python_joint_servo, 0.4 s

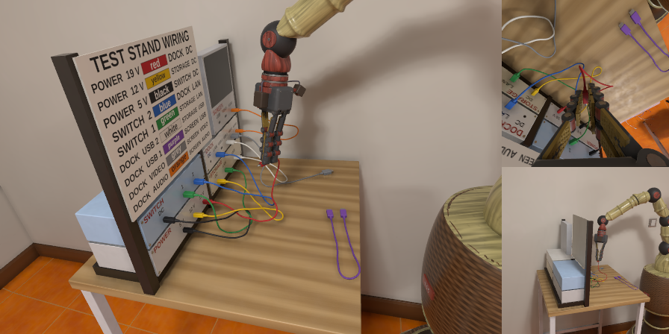R joints 21 9 18 97 14 51 -70, 584 -152 179, 16 15 -98, -65 76 1, 10. Torso joints 115. Base. Camera 515 573 549, 14 -87 -48, -99 -10 -10
arm.servo_j([0.363, 0.161, 0.306, 1.693, 0.251, 0.895, -1.225])
arm.gripper.move(0.010)
torso.move(0.115)
base.move(0.000, 0.000, 0.000)

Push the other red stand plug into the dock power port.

arm.servo_j([0.344, 0.245, 0.284, 1.604, 0.157, 0.836, -0.651])
arm.gripper.move(0.000)
